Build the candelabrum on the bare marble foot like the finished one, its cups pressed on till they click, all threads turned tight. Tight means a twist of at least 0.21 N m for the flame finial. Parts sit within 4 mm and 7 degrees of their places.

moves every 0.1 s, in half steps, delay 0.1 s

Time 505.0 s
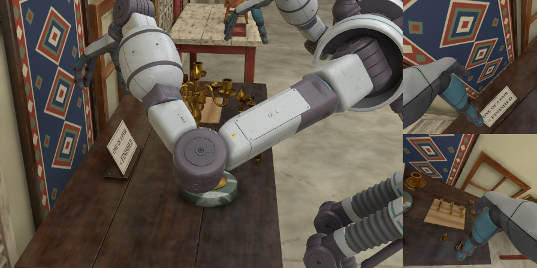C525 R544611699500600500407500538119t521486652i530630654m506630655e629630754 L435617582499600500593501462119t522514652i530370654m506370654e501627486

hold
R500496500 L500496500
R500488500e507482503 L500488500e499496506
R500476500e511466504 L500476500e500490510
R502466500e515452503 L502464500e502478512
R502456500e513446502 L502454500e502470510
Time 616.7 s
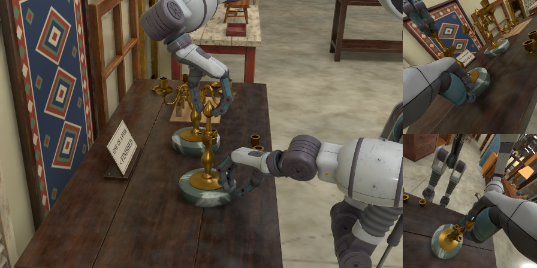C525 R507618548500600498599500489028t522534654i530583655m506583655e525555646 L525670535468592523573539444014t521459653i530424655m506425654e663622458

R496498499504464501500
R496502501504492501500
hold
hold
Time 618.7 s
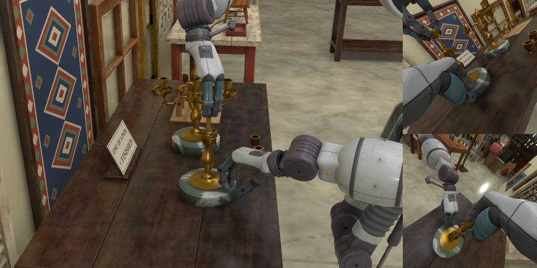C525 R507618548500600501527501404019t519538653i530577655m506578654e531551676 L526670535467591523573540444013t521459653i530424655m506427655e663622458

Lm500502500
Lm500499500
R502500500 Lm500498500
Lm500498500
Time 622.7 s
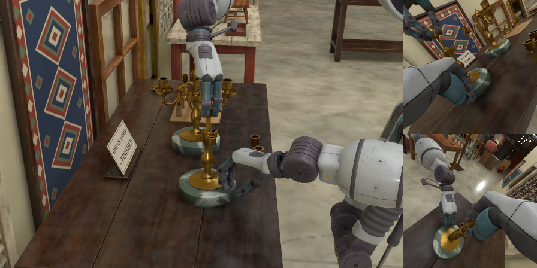C525 R507619548501600500507500400018t517539652i531575654m505579654e532548680 L525670535466591523572541444014t521459653i530425655m506425655e663621458

R491500498500522500500 L498518500
Lm500495503
hold
Rt514539483i498477490
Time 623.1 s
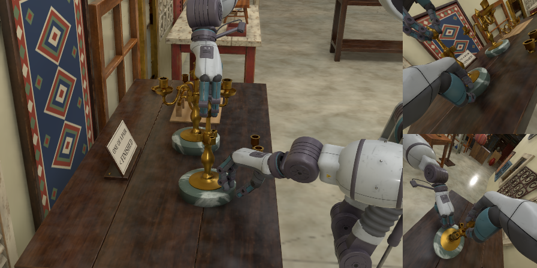C525 R508619548501600500494500400017t516539652i531574654m505580654e532546681 L526671535466591523572541444014t521459653i530425655m505424655e663622458

hold
R496502499500500500500 Li500500499
hold
Lm500496503
hold
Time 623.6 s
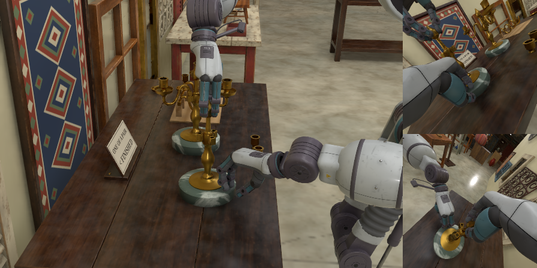C525 R508619548501600500495500400017t518540652i531574654m505580654e532546681 L525671535466591523572541444014t521459653i530425654m506424654e663622458

R498502498500500500500 Li500500501
Rt513539483
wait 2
R498502498500500500500
hold
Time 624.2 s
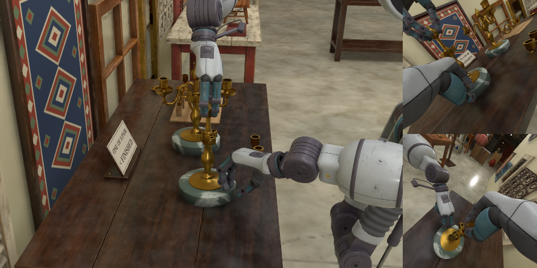C525 R508619548500600500496500400017t519540652i531574654m505580654e532546681 L525671535466591523572541444014t521459653i530425655m506425654e663622458

Li500500499
Rt513539483m502485494
hold
R496500499500504500500t507522493i499487495m501492497 L502510500t500503500i500497500m500492503
R492500500500508500500t499502500i500499500m500499500 L507496495t500507500i500494501m500488503
R490500500t499500500i500501500m499500500 L514474487499500494500t500510500i500491500m500484502
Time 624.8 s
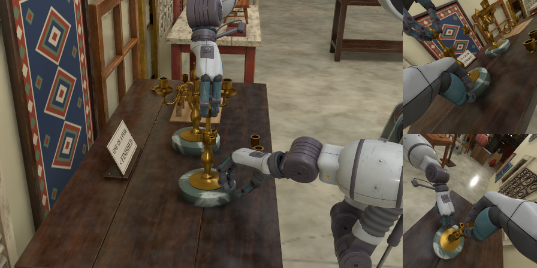C525 R508619548500600500495500400017t521539653i531574654m505580654e532546682 L526671534466591523573541444017t521460653i530423654m506423655e664621458

R490500500502502500500t499500500m500501500 L521444473496500491500t500511500i500489500m500486500
R492492502t499500499i499501500m500501500 L532432457491500487500t500511500i500489500m500493498
R494476501t499500499m500502500 L539440439488500482500t500509500i500491500m500497498e518446454
R495450507500506500500t499497499i499503499m500504500 L543454427486500478500
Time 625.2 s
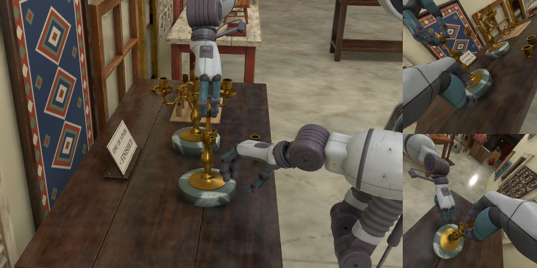C525 R507618547501600501494501400023t520536653i531578655m505581654e532544681 L531660528472594519575534443044t521473653i530411654m506407656e667613451

R498420521500512500500t500492500i499508499m500508500e507446527 L543464418486500478500m500500499
R501410549500520500500t501489500i499513499m500510500e520436553 L545470416486500478500
R504424583500530500500t501488500i499513500m501512500e539440584 L545474416486500478500
R507446611500538500500t501489500i500511500m501512500e557454607 L543474418486500478500
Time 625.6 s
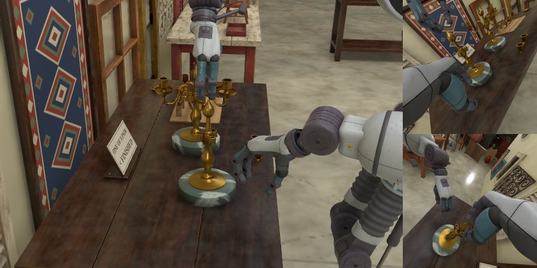C525 R507604551500600500487501401036t520530653i530585654m505588654e534536686 L539654514484598511578520441050t521477653i530407654m506407654e669602442

R508464625500540500500t500489501i500511501m501511500e569468615 L540480423486498478500
R507474629500540500500t500489501i500511501m500511500e577476613 L534482434486498482500
R507482629500540500500t500489500i500511500m500511500e584482608 L523488453489500488500
R507492629500540500500t501489500i500511500m500511500e589490603 L515494471494500491500
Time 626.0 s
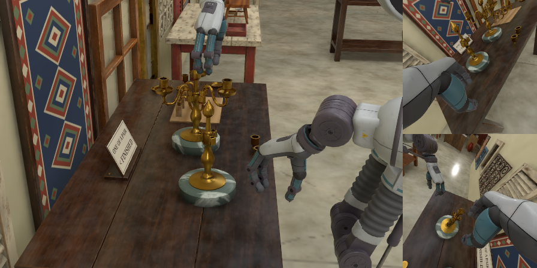C525 R508595575500600500461500408064t521516653i530600655m506603654e547528708 L548650498497600503580504441050t521477653i530407654m506407654e672589435

R507494629502540500500t501491500i500508500e594496596
R507502629502540500500m500503500e597502589
R507506629502540500500t500498500m500499500e600506583 L500502500
R507512629502538500500e602510576
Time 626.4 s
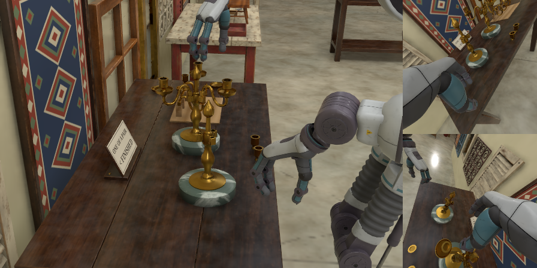C525 R510594604499600499434499425087t522505653i530611655m506613654e571528732 L550649494501600500580500441050t521477653i530407654m506407654e673586433

R509516629500538500500e605512567
R509520629500540500500
R508526627502540500500
R506526627502540500500
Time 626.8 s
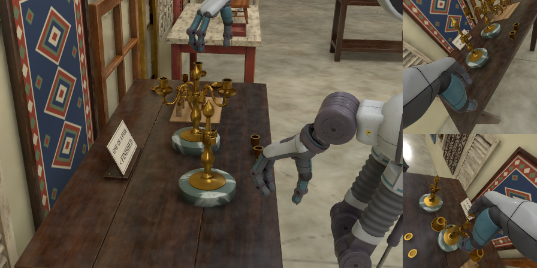C525 R512597626499600499418499442086t522505653i530611655m506612654e588530743 L550649494501600500580499441050t521477653i530407654m506407654e673586433

R506530625502540500500e599512538
R506536625502540500500e596510532
R506536623502540502500e591510527
R507542623502540500500e586516522
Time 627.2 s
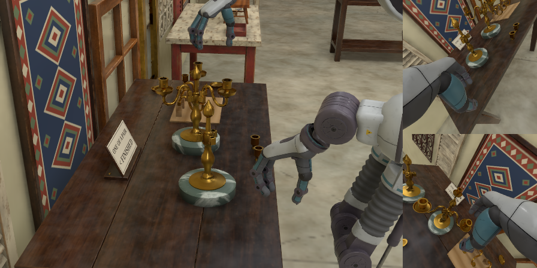C525 R513603652499600499406499467086t522505653i530611655m506612654e608533751 L550649494501600500580499441050t521477653i530407654m506407654e673586433

R507546621502540500500e579516517
R507546621502540502500e574510512
R507552619502540502500
R507552619502540502500
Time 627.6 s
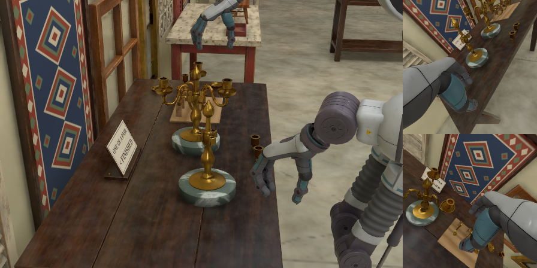C525 R514611676499600500400499494086t522505653i530611655m506612654e625536755 L550649494501600500580499441050t521477653i530407654m506407654e673586433

R508556617502540500500
R506558615502540500500
R506562613502540502500
R506564613502540502500
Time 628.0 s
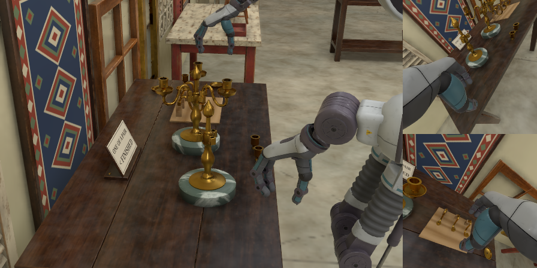C525 R516624703499600500403499526086t522505653i530611655m506612654e637539756 L550649494501600500580499441050t521477653i530407654m506407654e672586433

R508566613502540502500
R507568611502540500500
R507570609502540500500
R504572607502540502500e484506499
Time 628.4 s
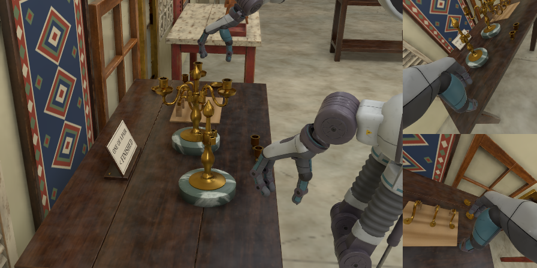C525 R517637725499600501414499551086t522505653i530611655m506612654e639541756 L550649494501600500580499441050t521477653i530407654m506407654e672586433

R504576605502540502500
R504576603502540502500
R505580601502540500500
R506580595502538500500
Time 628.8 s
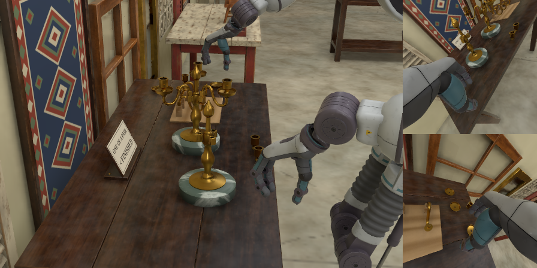C525 R518650744499600501429498570086t522505653i530611655m506612654e635542756 L550649494501600500580499441050t521477653i530407654m506407654e672586433

R504576585502534500500
R503562569502528502500
R501544547502520502500
R501526524502512502500
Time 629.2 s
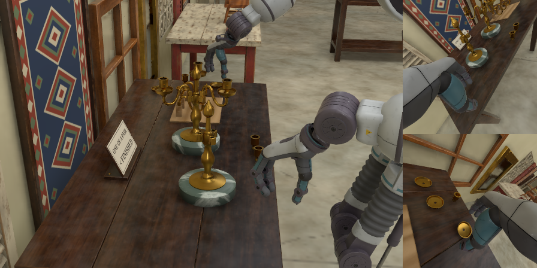C525 R520666763499600502449498586086t522505653i530611655m506612654e628547755 L550649494501600500580499441050t521477653i530407654m506407654e672586433

hold
hold
hold
R498500500
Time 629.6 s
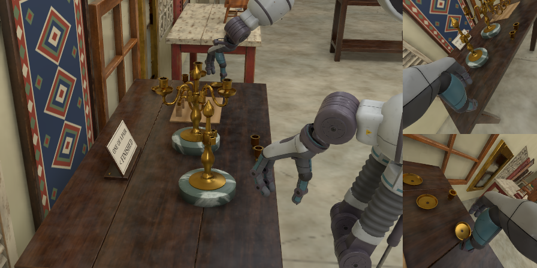C525 R520668765499600503452497588086t522505653i530611655m506612654e627548755 L550649494501600500580499441050t521477653i530407654m506407654e672586433

R500504500t500501500i500499500m500499500
R502520498t500505500i500496500m500495500e483502497
R505538493
R503546493t500505500i500496500m500495500
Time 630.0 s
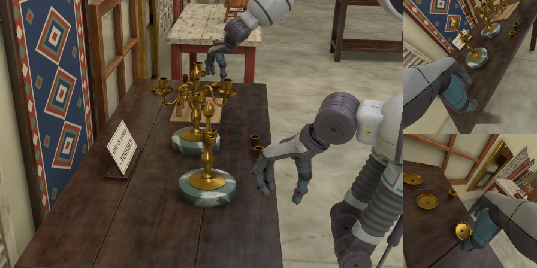C525 R520669765499600503452497588084t522506653i530610655m506610654e626548754 L550649494501600500580499441050t521477653i530407654m506407654e672586433

R501544496t500504500i500496500m500495500
R500528498t500504500i500496500m500495500
Rt500504500i500496500m500495500
Rt500504500i500495500m500495500
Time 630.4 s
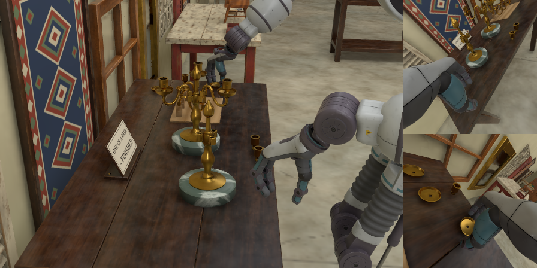C525 R520677764499600503452497588071t522512653i530604655m506603655e622551753 L550649494501600500580499441050t521477653i530407654m506407654e672586433

Rt500504500i500495500m500495500
Rt500504500i500495500m500495500
Rt500504500i500495500m500495500
Rt500504500i500495500m500495500
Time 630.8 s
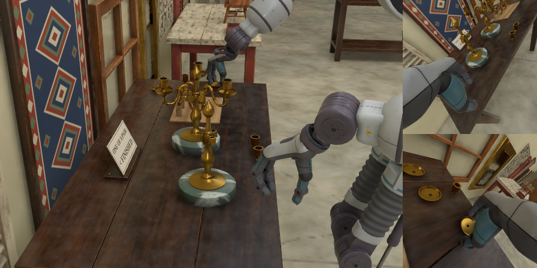C525 R520677764499600503452497588063t522515653i530599655m506598655e622551753 L550649494501600500580499441050t521477653i530407654m506407654e672586433

Rt500504500i500495500m500495500
R500500502500500500500t500505500i500495500m500495500
Rt500505500i500494500m500495500
Rt499500500i500499500m500499500
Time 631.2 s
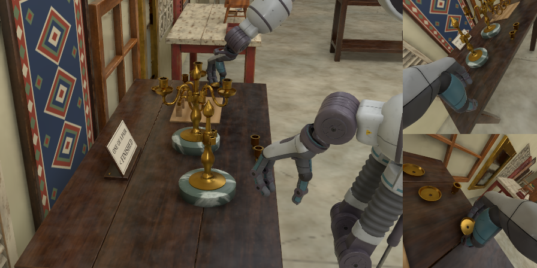C525 R520677764499600503452497588054t522518653i530593655m506592655e622551753 L550649494501600500580499441050t521477653i530407654m506407654e672586433

Rt500504499i500497499
Rt500510499i500495499m500498499
Rt501514499i500493499m500496499
Rt501512499
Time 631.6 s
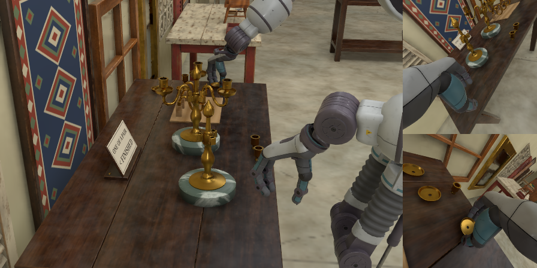C525 R520677764499600503452497588052t521519653i530592655m506591655e622551753 L550649494501600500580499441050t521477653i530407654m506407654e672586433

Rt501513499i500491499m500495499
Rm500494499
hold
hold
hold
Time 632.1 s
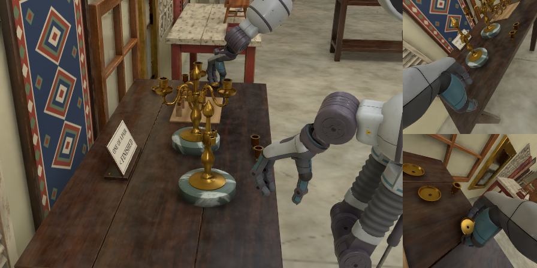C525 R520677764499600503452497588051t521519653i530591655m506590655e622551753 L550649494501600500580499441050t521477653i530407654m506407654e672586433

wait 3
R502482498
R500464490
R499442465
R500436437
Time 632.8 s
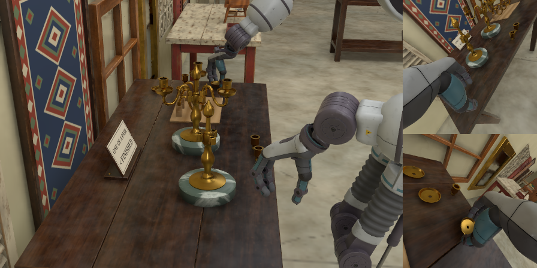C525 R520673763498600503452497588051t522519653i530591655m506590655e625549754 L550649494501600500580499441050t521477653i530407654m506407654e672586433

R498436415500500502500
R496444405e500488502
R499454400500500502500e490492500
R497458399e481494498
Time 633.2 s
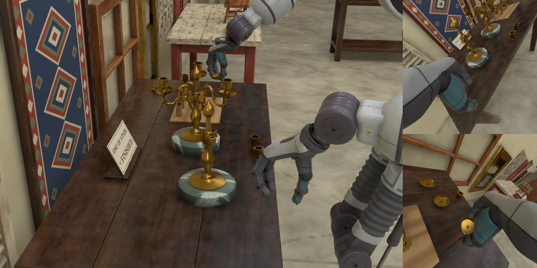C525 R520661746497600503452496588051t522519653i530591655m506590655e626547755 L550649494501600500580499441050t521477653i530407654m506407654e672586433

R497462403
R497464411498500500500
R499478431498500500500
R498484456
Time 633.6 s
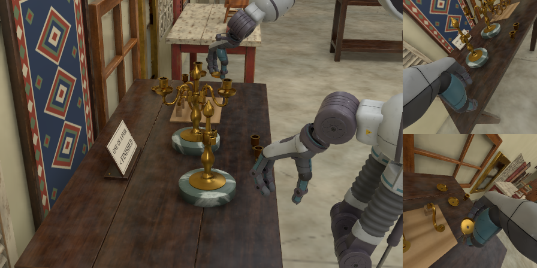C525 R520653727496600503452495588051t522519653i530591655m506590655e622547754 L550649494501600500580499441050t521477653i530407654m506407654e672586433

R498492480
hold
hold
hold
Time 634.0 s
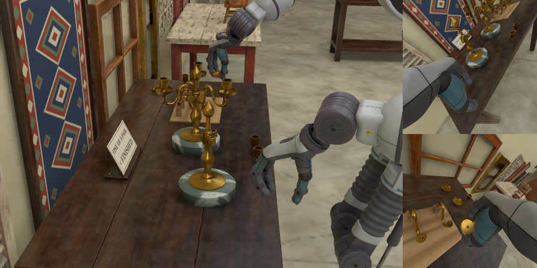C525 R519652723496600503453496588051t522519653i530591655m506590655e621547754 L550649494501600500580499441050t521477653i530407654m506407654e672586433

hold
R484502491
R466504482502500498500
R448508471e434510484
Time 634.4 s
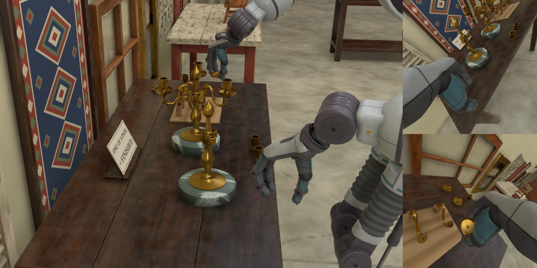C525 R518652723496600503453496588051t522519653i530591655m506590655e620547754 L550649494501600500580499441050t521477653i530407654m506407654e672586433

R443512468502500498500
R457514476502500498500
R477514486
R493510497
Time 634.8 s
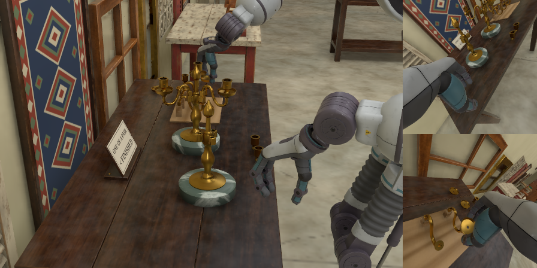C525 R508655717498600504452496588051t522519653i530591655m506590655e607550750 L549649494501600500580499441050t521477653i530407654m506407654e672586433

R500506500
hold
hold
hold
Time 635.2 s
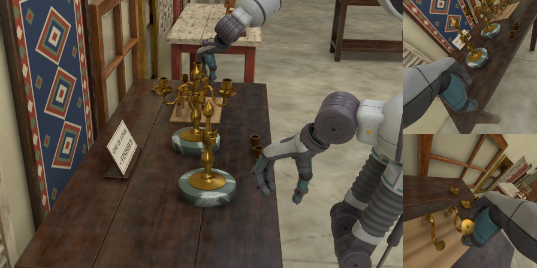C525 R508656717498600504452496588051t522519653i530591655m506590655e607551750 L550649494501600500580499441050t521477653i530407654m506407654e672586433

hold
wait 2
R500500498
R499504496
R500506498
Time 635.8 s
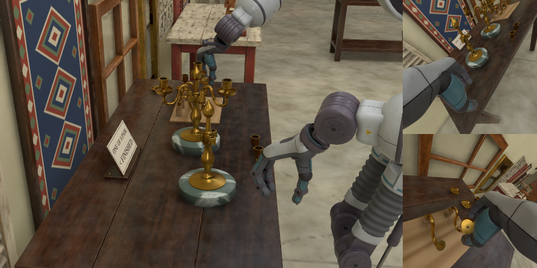C525 R508656717498600504452496588051t522519653i530591655m506590655e606551750 L550649494501600500580499441050t521477653i530407654m506407654e672586433

R500508500
R500508500
R500508500
hold
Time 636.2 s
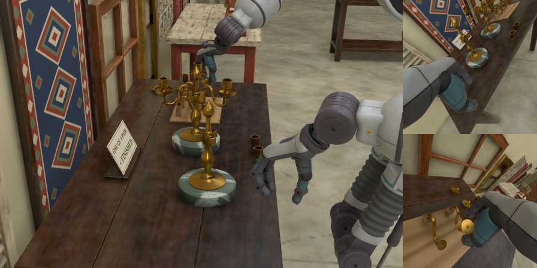C525 R508657717498600504452496588051t522519653i530591655m506590655e606551749 L550649494501600500580499441050t521477653i530407654m506407654e672586433

hold
hold
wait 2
R500502500t502513498i499492498
R500506500
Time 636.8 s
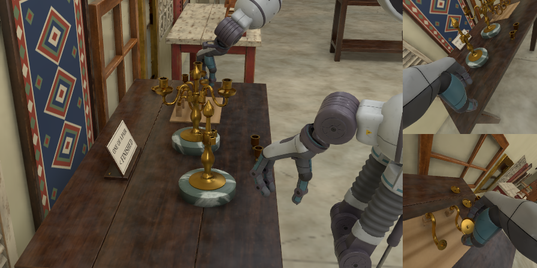C525 R508658717498600504452496588051t522519653i530591655m506590655e606552749 L550649494501600500580499441050t521477653i530407654m506407654e672586433

R498510498
R498510498
R500508500
R500506500
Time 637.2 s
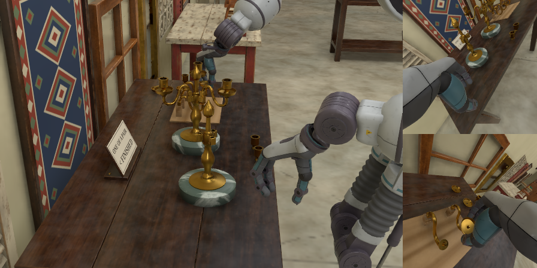C525 R508660717498600504452496588051t523519653i530591654m506590655e605553749 L550649494501600500580499441050t521477653i530407654m506407654e672586433

hold
R500502500
hold
hold
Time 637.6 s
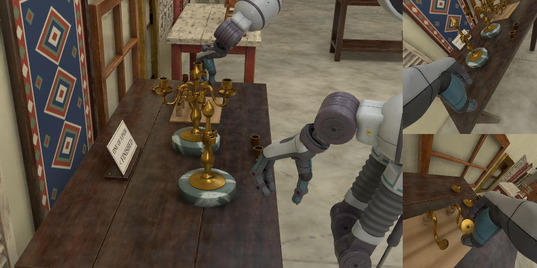C525 R508660717498600504452496588050t523519653i530591654m506590655e605553749 L550649494501600500580499441050t521477653i530407654m506407654e672586433

Rt500512499i499493499
R500500500500502500500t500506500i500497500m500498500
Rt500499500i501500500m500500501
R500500500500500500500i500501500m500501500
R500500500500496500500t500499500
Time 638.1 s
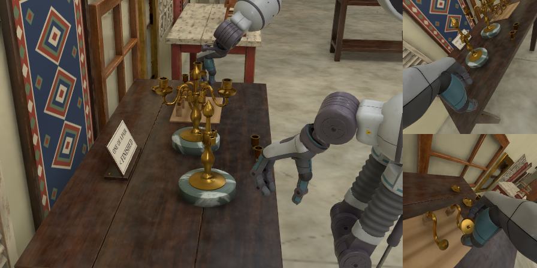C525 R508660717498600504453496588053t523518653i530592655m505591656e605553749 L550649494501600500580499441050t521477653i530407654m506407654e672586433

R500500500500498500500i500501500m500501499
R502496500500502502500t500499500i500502500m500502500
R502482500t500495500i500506500m500506500
R499464504t500493500i500509500m500511500
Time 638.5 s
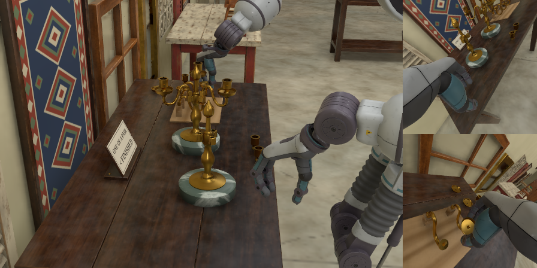C525 R508660717497600504453495588056t523517653i530594655m505592655e605553749 L550649494501600500580499441050t521477653i530407654m506407654e672586433

R489442527500502498500t499495500e516470509
R480434555498506498500t499499500e520464510
R469444583498508498500t499502500e520468510
R466468596498508498500
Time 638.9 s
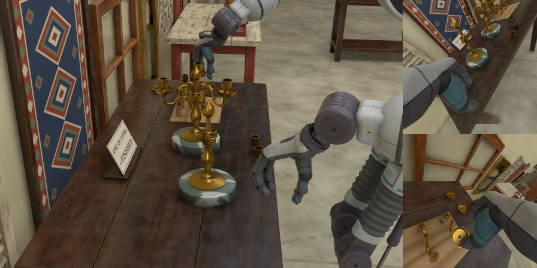C525 R504647726498600503456496590070t522512653i530602655m505603655e610547751 L550649494501600500580499441050t521477653i530407654m506407654e672586433

R461490603500508498500
R457498604498508500500
R459516602498508498500m500499500
R461526601500508500500e476506492
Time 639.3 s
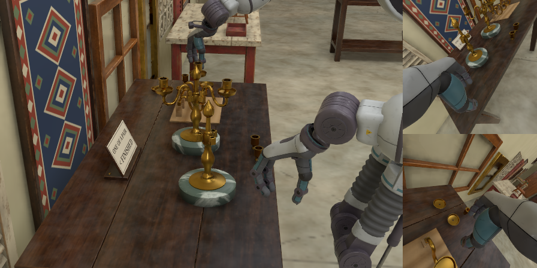C525 R498647744499600501460498592069t522513653i530602655m505603655e610546751 L550649494501600500580499441050t521477653i530407654m506407654e672586433

R462536599500508500500e467508488
R462542597500508500500e462514485
R466548588500508500500e460522481
R470552575500508500500e460526481
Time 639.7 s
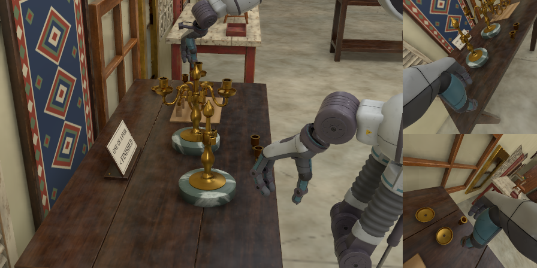C525 R489655766501600500466500594068t522513653i530602655m505602655e602549748 L550649494501600500580499441050t521477653i530407654m506407654e672586433

R478542555
R486530535
R493512516
R499504504502502502500
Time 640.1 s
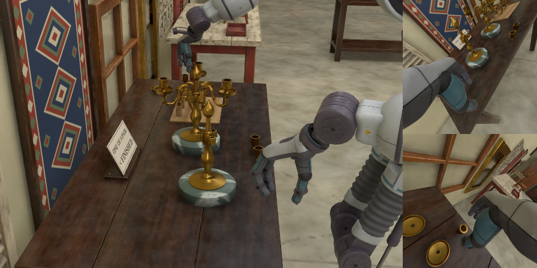C525 R486661774500600500468501595068t522513653i530602655m505602655e597553746 L550649494501600500580499441050t521477653i530407654m506407654e672586433

hold
hold
hold
R502514498t500504500i500496500m500496500
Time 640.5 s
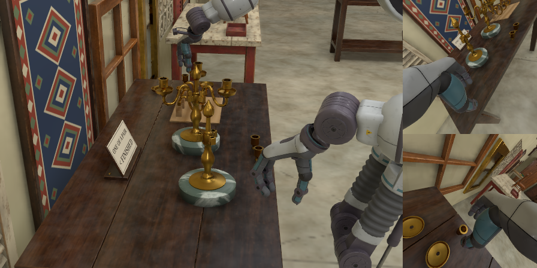C525 R486661774500600500469500595068t522513653i530602655m505602655e597553746 L550649494501600500580499441050t521477653i530407654m506407654e672586433

R503526495t500505500i500495500m500494500
R503544495i500495500
R500550498t500504500i500495500m500494500
R500546498t500504500i500495500m500494500
